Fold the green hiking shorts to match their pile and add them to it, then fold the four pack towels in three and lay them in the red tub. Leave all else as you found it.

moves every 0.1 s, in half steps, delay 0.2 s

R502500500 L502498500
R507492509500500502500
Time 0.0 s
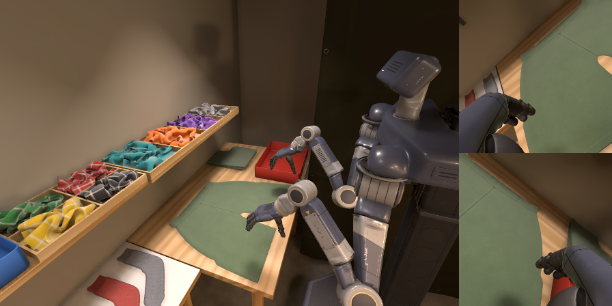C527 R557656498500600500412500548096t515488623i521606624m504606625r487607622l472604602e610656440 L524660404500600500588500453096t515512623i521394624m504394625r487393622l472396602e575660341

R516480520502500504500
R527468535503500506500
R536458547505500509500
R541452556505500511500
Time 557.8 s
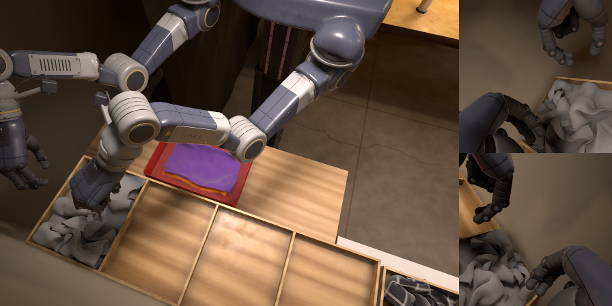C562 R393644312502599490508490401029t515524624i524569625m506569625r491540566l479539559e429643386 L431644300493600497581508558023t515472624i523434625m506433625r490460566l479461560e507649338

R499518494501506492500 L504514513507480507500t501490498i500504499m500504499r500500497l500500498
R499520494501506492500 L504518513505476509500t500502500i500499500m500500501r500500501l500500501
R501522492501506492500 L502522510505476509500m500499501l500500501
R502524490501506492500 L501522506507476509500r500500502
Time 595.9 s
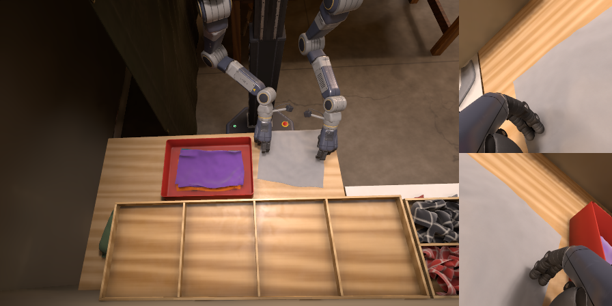C566 R527779386500600498491498400061t514508624i524584625m507584625r490540566l478539559e470718465 L588779375500600498510502599039t515482624i524428626m506428625r490459564l479461558e576716476

Rt502504501i500499500m500498500 Lt500497500i500501500m500501500
R498508503t501505500i500495500m500495500 L500508504t501485498i499507499m500506498
R499508506t501504500m500495500 Lt503470492i498514496m500514495r500500498l500500498
R500508507i500495500m500495500 L500508504t505457483i498521493m499520492r500500497
R499508506t501504500i500495500m500495500 L500504504t505465484i498519494m499518493l500500498
R498508508t501504500i500495500m500495500 L500500507t503480490i499514496m500512496r500500497l501500498
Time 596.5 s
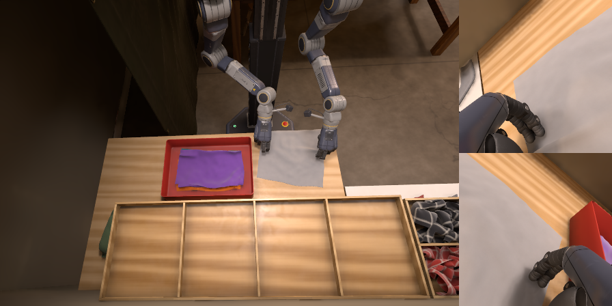C566 R527779387500600498491498400054t514511624i524580626m507580626r490540566l478539559e470718465 L588780376500600498510502599009t516462620i522438623m506438622r490459563l479460557e576716476

R499508509t501505500i500495500m500495500 Lt502482491i498515495m500510497l501499498
R499508509t501505500i500494500m500494500 L499502509t502480489i497516494m500511496r500500497l500499498
R499508509t501505500i500494500m500495500 Lt502478488i497518494m499513495l500500498
R499508509t501505500i500494500m500494500 L500502507t503477487i497519493m499513494r500499497l500500498
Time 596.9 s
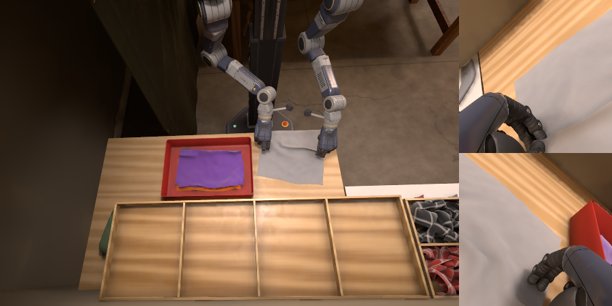C566 R527779388500600498491498400045t513514624i524574626m507574626r490540566l478539559e469718466 L588780376500600497510503599000t518453618i523442623m506446621r490459560l479460554e576715477

R499508509t501505500i500494500m500494500 L500504507t503476486i497520492m499514493l500499498
R499508509i500494500m500494500 L499504509t503475485i496521491m500513493
R499508509t501505501i500494500m500494500 L499504509t503475485m501512494r499499499l500499499
R499508509i500494500m500495500 L499506509t503474485i497522491
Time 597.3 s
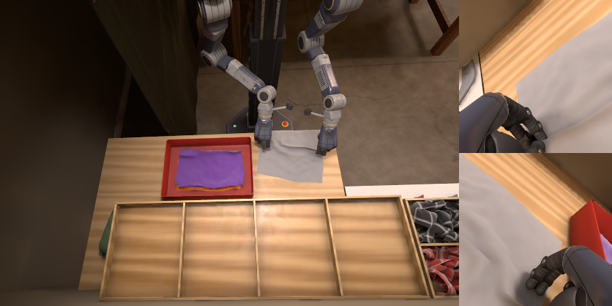C566 R527779389500600498491498400034t514518624i524566626m507567625r490540566l478539559e469717466 L588780377500600497510503599000t518452619i523442624m505450621r490458557l479459552e575715478

R499508509t501505501i500494500m500494500 L502506508r499499499
R499508509t501506500i500494500m500494500 L502506508i500523490m500512493r500499499
R499508509t501506500i500494500m500494500 L502506508t503473484i500524490m500513493
R500510507t501507500i500494500m500494500 L500506507i499525489
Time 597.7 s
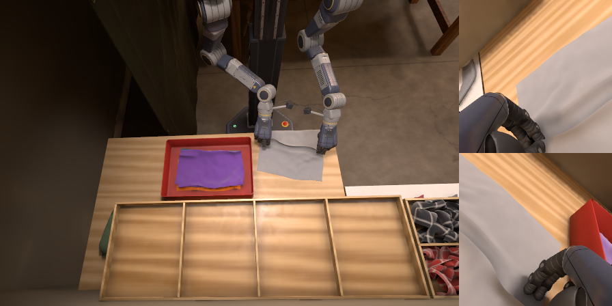C566 R527779390500600498491498400021t514523625i524559626m507560626r490540566l478539559e469717467 L588779379500600496510504599000t517452619i520441625m505451621r490458556l478458551e575714479

R500508507t501506500i500493500m500494500 Lt503473483
R498510508t501502500i499493499m500494500 Lt502472483m499513492
R498510508i499494498m500493499 Lt501471482
R498510508t502505499i499498499m500498499 Li494525489m499507495
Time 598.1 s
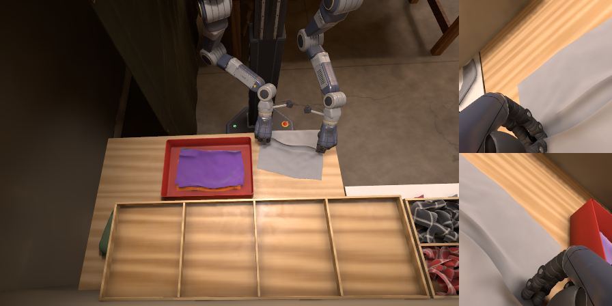C566 R528779391500600497491497400009t514528625i524551626m507553626r490540566l478539559e468717468 L588779379500600496510504599000t520452620i525442626m505456620r490457556l478458551e575714480

R499508509t503521494i497492497m499492495r500500498l501501499
Rt505535485i495485493m498486490r500500497l501500497
Rt507542477i493480489m497481487l501500497 Lt501470481i494526488
Rt507541478i493479489r500500497l501500497 Lm499506496
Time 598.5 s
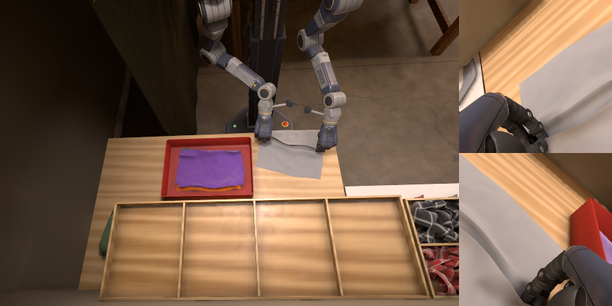C566 R528779392500600497491497400000t514533624i523548625m507549625r490540565l479539559e468717468 L588779380500600497510503599000t521452620i524442626m505459618r490457556l478458551e575714480

Ri493480489m498481488r500500497
Rt507541478m497480488l500500498 Li494527488
Rt507542477i492480489m497479487r500500497l500500498
Rl500500498 Lm499507496
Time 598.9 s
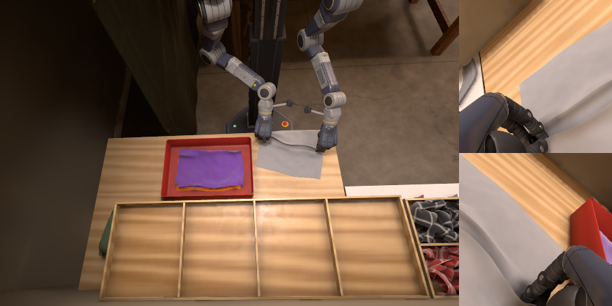C566 R528779392500600497491497400000t514535623i524547625m506549625r490540561l479539555e468717468 L588779380500600497510503599000t521452620i524442626m505459618r490457556l478458551e575714480

Rm497478486r500501497l500501498 Lt501469480
Rl500501498 Li494527487
hold
Rr499501499l500501499
